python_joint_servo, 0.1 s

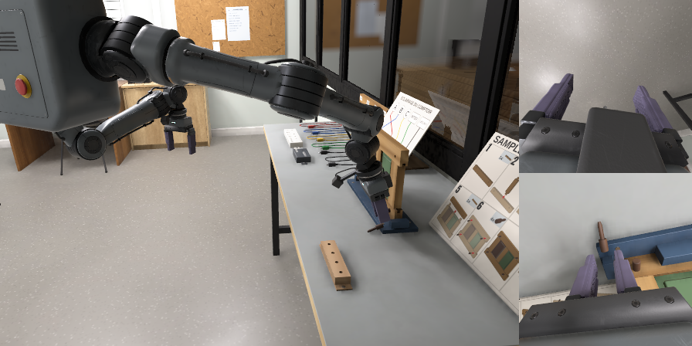R joints 41 74 -62 70 -55 -19 137, 441 -673 54, 17 -27 -95, 85 53 0, 27. L joints 23 -9 -9 87 -14 -111 25, 533 102 112, 0 0 -100, 0 -100 0, 94. Torso joints 495. Base. Camera -568 -884 578, 80 47 -37, 50 -87 -4
right.servo_j([0.721, 1.290, -1.079, 1.228, -0.966, -0.328, 2.397])
right.gripper.move(0.027)
left.servo_j([0.393, -0.165, -0.162, 1.517, -0.243, -1.943, 0.441])
left.gripper.move(0.094)
torso.move(0.495)
base.move(0.000, 0.000, 0.000)

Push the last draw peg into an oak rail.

right.servo_j([0.714, 1.281, -1.082, 1.216, -0.952, -0.328, 2.390])
